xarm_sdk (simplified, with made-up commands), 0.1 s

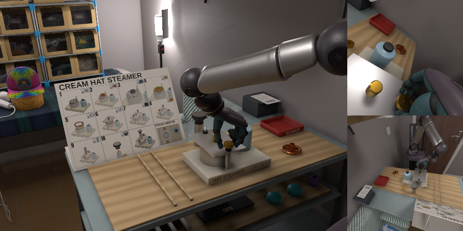R 477 127 127, 0 0 -100, -21 -98 0, 31, tips 15 24 124, 24 70 125, 6 70 125, -10 40 66, -21 39 60. Base. Camera -161 690 586, 79 -47 -40, -52 -85 -2
arm.set_servo_cartesian([477.3, 126.5, 127.1, -180.0, 0.2, -11.9])
arm.set_gripper_position(278)
arm.move_thumb(14.8, 23.7, 124.2)
arm.move_index(24.1, 70.3, 125.4)
arm.move_middle(5.9, 70.0, 125.1)
arm.move_ring(-9.7, 39.9, 66.4)
arm.move_little(-21.4, 38.8, 59.9)
base.move(0.0, 0.0, 0.0)

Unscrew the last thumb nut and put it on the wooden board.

arm.set_gripper_position(191)
arm.move_thumb(14.8, 28.6, 124.2)
arm.move_index(24.1, 65.4, 125.4)
arm.move_middle(5.9, 65.0, 125.1)
arm.move_ring(-9.7, 39.9, 66.3)
arm.move_little(-21.2, 38.7, 59.9)
base.move(-0.1, 0.0, 0.0)
